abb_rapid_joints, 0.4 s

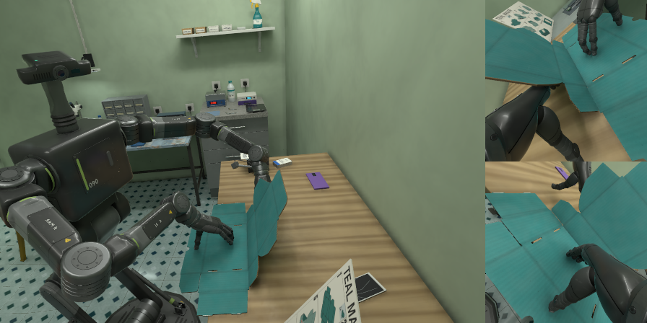R joints 69 20 -93 105 39 -64 57, 413 59 868, -3 -2 -100, 79 61 -3, 96, tips 16 -11 123, 21 105 124, 2 109 124, -13 105 121, -28 102 103. L joints 77 50 -93 72 118 -51 -60, 537 268 878, 0 0 -100, -39 92 0, 96, tips 15 36 106, 20 -129 107, 4 -130 108, -13 -131 104, -31 -125 83. Torso joints 332. Base. Camera 805 -613 1548, -32 84 -44, 95 31 -8
T_ROB_R: MoveAbsJ [69.3,19.6,-92.6,105.0,38.7,-64.0,56.8], vmax, fine, tool0;
T_ROB_R: g_MoveTo 96.0;
T_ROB_R: Set_thumb [15.6,-11.2,123.4];
T_ROB_R: Set_index [21.2,105.0,124.4];
T_ROB_R: Set_middle [2.1,108.6,124.0];
T_ROB_R: Set_ring [-12.5,105.2,121.3];
T_ROB_R: Set_little [-28.1,102.5,103.3];
T_ROB_L: MoveAbsJ [77.0,50.4,-93.0,72.3,118.3,-50.6,-59.9], vmax, fine, tool0;
T_ROB_L: g_MoveTo 96.0;
T_ROB_L: Set_thumb [15.4,36.3,106.5];
T_ROB_L: Set_index [20.5,-128.8,107.4];
T_ROB_L: Set_middle [4.1,-130.2,108.2];
T_ROB_L: Set_ring [-12.7,-130.9,104.4];
T_ROB_L: Set_little [-30.7,-125.2,83.2];
Set_torso [331.7];
Set_base [0.0,0.0,0.0];

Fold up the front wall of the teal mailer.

T_ROB_R: MoveAbsJ [69.3,19.0,-93.1,103.7,41.1,-64.1,55.5], vmax, fine, tool0;
T_ROB_R: g_MoveTo 85.9;
T_ROB_R: Set_thumb [15.1,-10.3,123.6];
T_ROB_R: Set_middle [6.6,100.4,127.4];
T_ROB_R: Set_little [-28.3,104.1,102.7];
T_ROB_L: MoveAbsJ [76.9,51.1,-90.4,75.5,120.1,-60.0,-71.1], vmax, fine, tool0;
T_ROB_L: Set_thumb [15.5,36.0,106.9];
T_ROB_L: Set_index [21.5,-130.8,106.4];
T_ROB_L: Set_middle [3.6,-129.5,108.8];
T_ROB_L: Set_little [-30.5,-125.3,83.1];
Set_base [-0.2,-0.1,0.0];
